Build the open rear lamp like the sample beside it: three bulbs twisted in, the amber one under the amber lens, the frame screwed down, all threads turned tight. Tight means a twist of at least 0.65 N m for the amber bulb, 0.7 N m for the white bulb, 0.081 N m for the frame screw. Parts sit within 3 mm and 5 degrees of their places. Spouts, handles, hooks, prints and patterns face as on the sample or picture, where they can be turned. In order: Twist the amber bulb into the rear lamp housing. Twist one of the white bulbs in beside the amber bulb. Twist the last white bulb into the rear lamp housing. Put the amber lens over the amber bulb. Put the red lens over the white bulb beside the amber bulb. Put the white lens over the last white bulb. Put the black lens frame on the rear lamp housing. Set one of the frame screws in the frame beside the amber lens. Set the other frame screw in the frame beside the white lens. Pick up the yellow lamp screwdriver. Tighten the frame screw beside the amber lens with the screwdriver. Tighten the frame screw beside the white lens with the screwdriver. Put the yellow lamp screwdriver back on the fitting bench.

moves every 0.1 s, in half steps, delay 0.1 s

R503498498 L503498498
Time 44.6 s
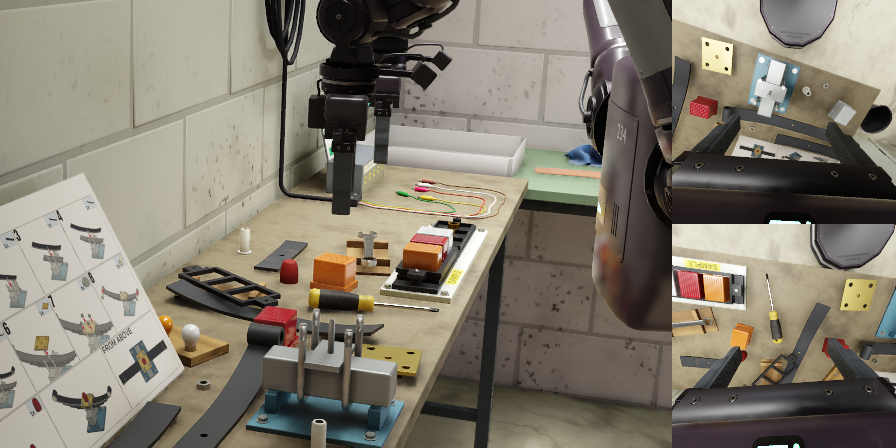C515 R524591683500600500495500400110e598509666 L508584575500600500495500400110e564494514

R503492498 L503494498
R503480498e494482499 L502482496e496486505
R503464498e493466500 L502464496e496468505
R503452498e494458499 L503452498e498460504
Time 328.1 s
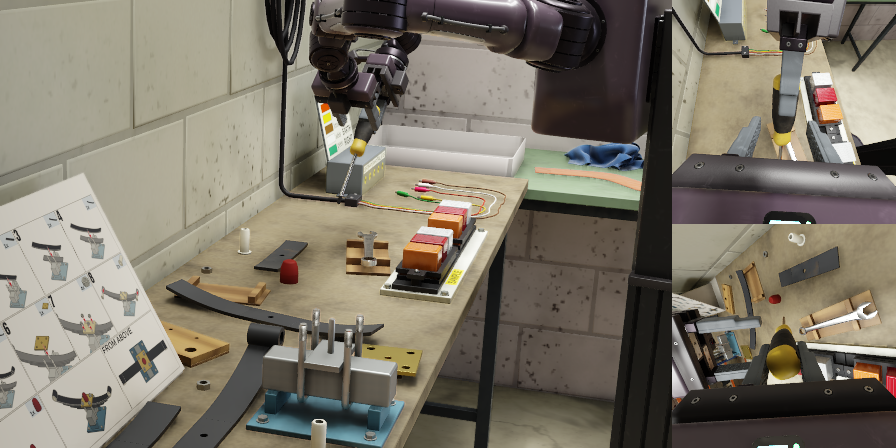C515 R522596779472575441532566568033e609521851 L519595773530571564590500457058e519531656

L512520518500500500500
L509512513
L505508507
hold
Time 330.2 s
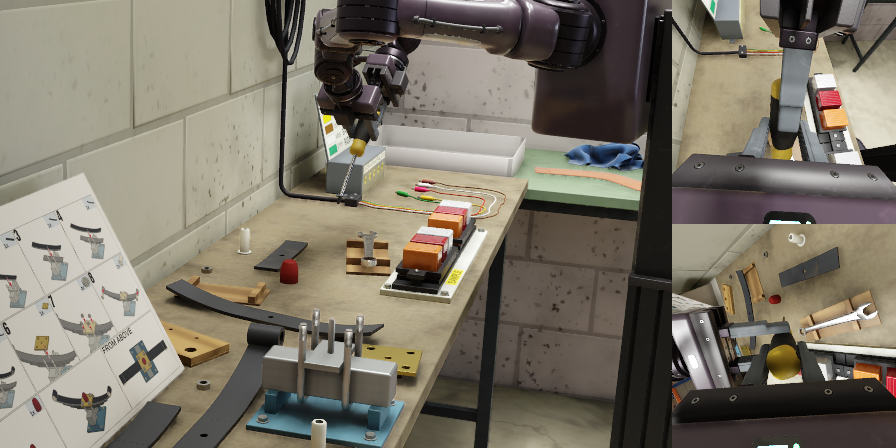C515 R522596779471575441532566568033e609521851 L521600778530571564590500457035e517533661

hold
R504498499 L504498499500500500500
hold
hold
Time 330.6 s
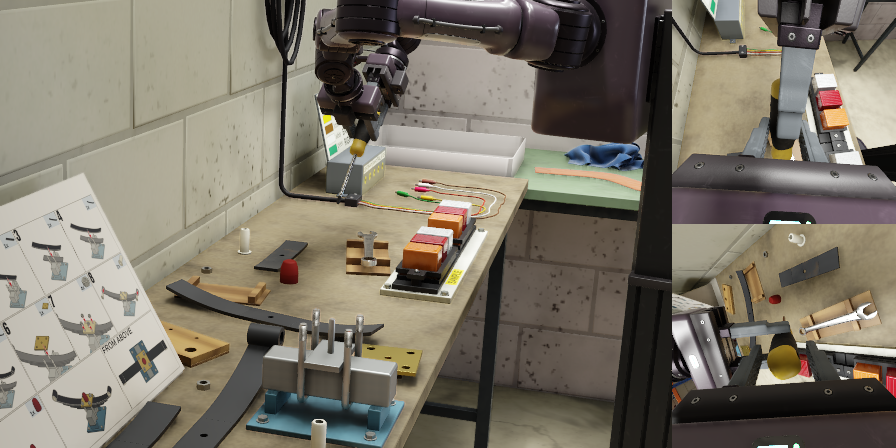C515 R522596779471575441532566568055e609521851 L521600778530571564590500457035e517533661

R504494501 L502498498
R505488507
R509478515
R515466526
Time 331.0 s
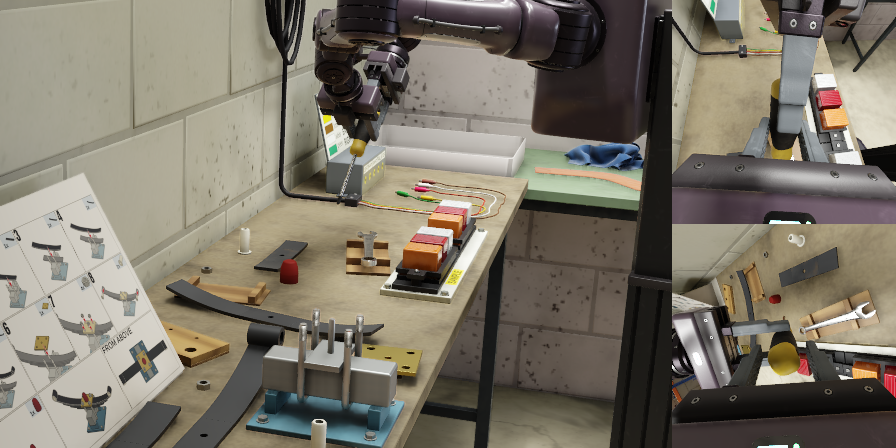C515 R522594780472575441533566568055e610520851 L521600778530571564590500457035e517533661

R518456531
R521454533
R518462529
R512474520
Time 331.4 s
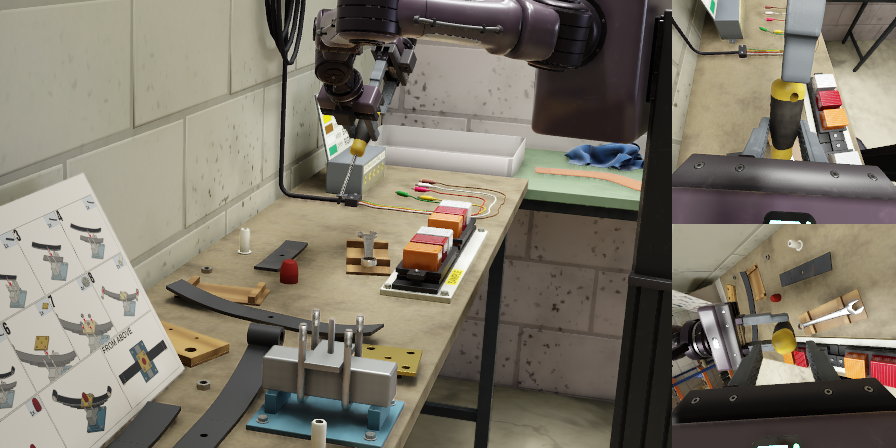C515 R526585787471575441532566568055e618518853 L521600778530571564590500457035e517533661

R506486509
hold
hold
R502498498
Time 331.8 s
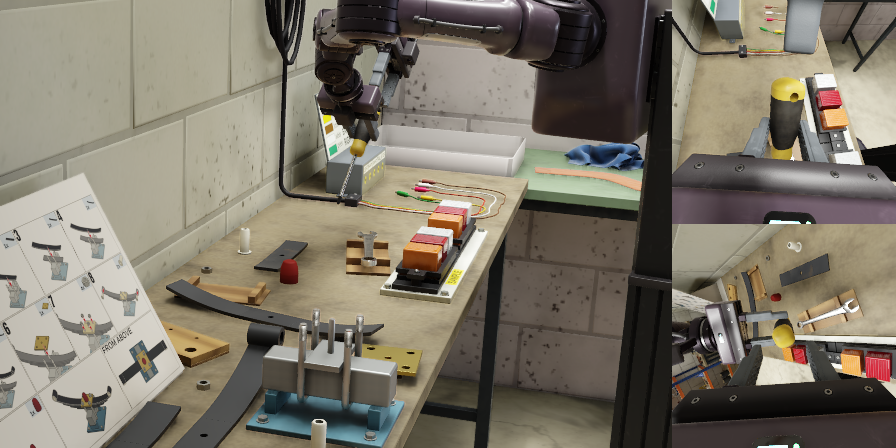C515 R527582789471575441532566568055e621517854 L521600778530571564590500457035e517533661

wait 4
R502498498
hold
hold
L502500491498498498500
L501502484495494497500
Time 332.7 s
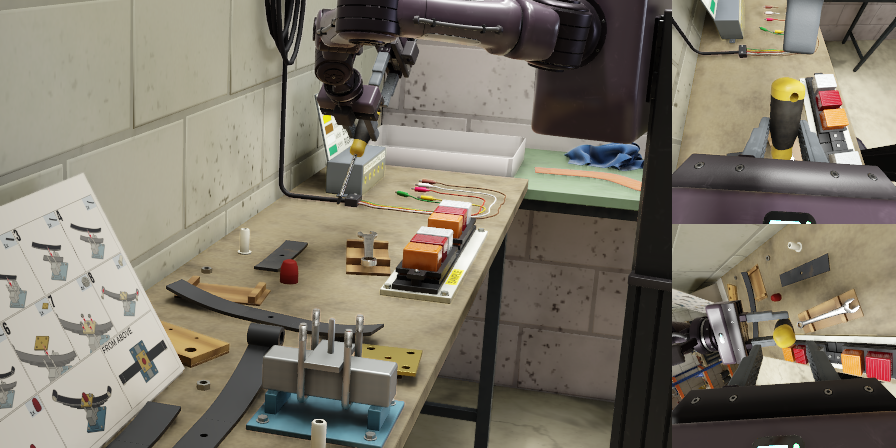C515 R527582789472575441532566568055e620517854 L521600778530571564590500457035e517533661

L500504469491488494500
L497506456486482489500
L497508444481478487500
L496510438479476486500
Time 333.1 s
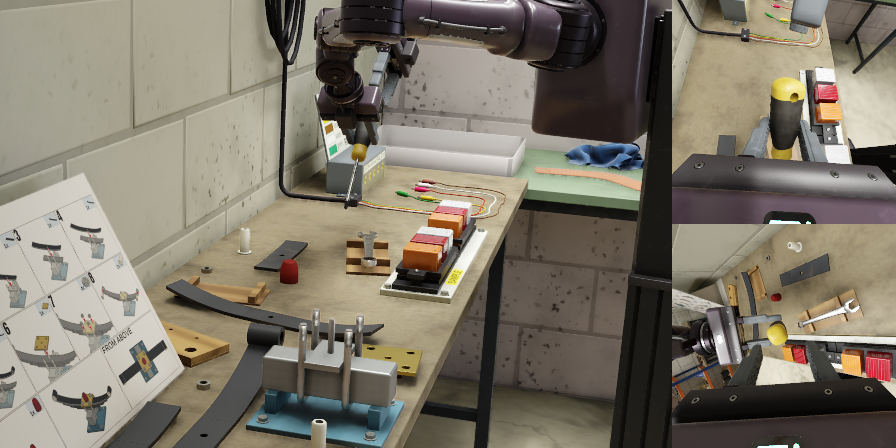C515 R527582789471575441532566568055e620517854 L521602770528574560594490468035e519533656

L497510435477474486500
L497512435477472486500
L498512437479472488500
L498510437479472488500e515492473
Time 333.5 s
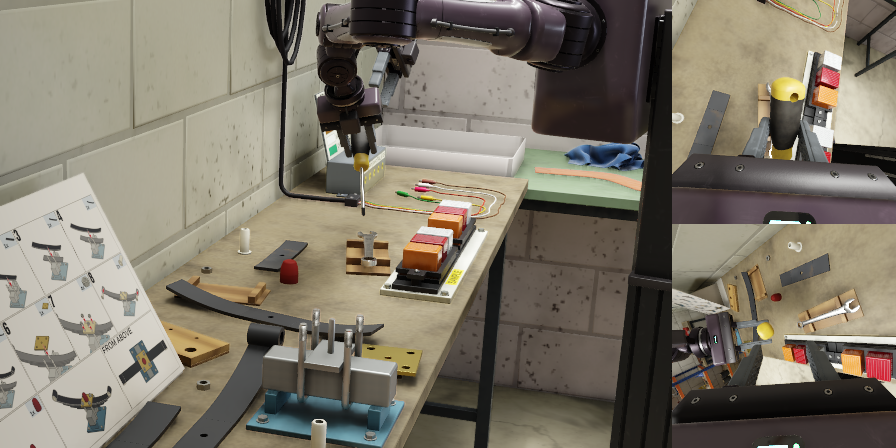C515 R527582789471575441532566568055e620517854 L520605756525581553597476491035e522532649

L497510435479472488500
L497510435480472490500
L495512436480470490500
L496512438480470492500
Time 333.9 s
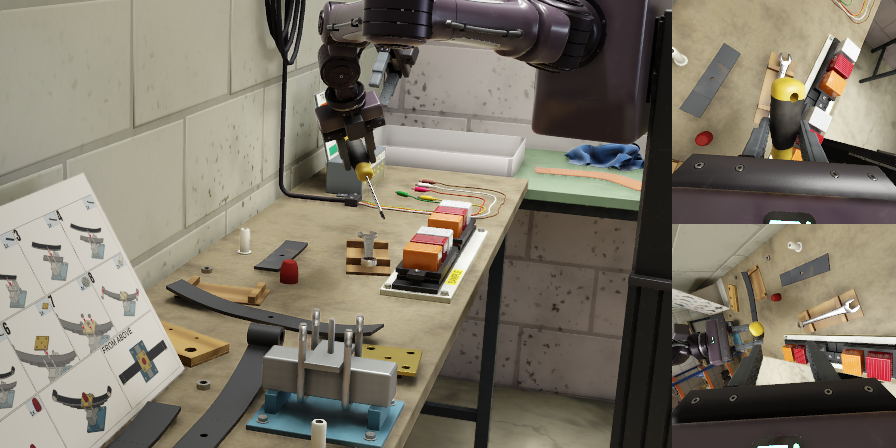C515 R527582789472575441532566568055e620517854 L518607742521587545593469516035e526532641

L496512438480470492500
L498514437480470492500
L499518441480468494500
L497524444482468493500
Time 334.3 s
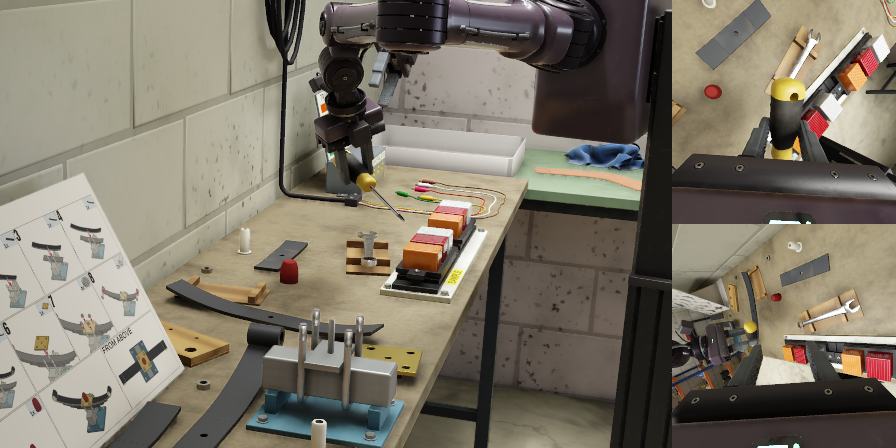C515 R527582789471575441532566568055e620517854 L517611728517592536584467543035e531533635

L497530444483468495500
L497532445483468495500
L499530445483468495500
L497526444483468497500
